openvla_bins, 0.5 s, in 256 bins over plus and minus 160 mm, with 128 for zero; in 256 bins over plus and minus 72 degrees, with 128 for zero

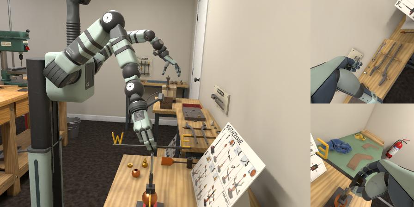R -11 134 811, 31 93 21, -4 23 -97, 24, tips 13 21 104, 20 58 105, 5 58 105, -9 36 47. L 98 -182 1536, -6 97 23, -98 -11 19, 81, tips 13 10 103, 18 -89 104, 3 -89 105, -11 -90 102. Base. Camera 582, 5 -97 -23

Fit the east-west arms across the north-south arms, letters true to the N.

130 143 130 126 128 131 29 128 128 128 128 128 128 128 128 128 128 128 128 128 128 128 128 128 128 255 128 128 128 128 128 128 128 128 128 128 128 128 128 128 128
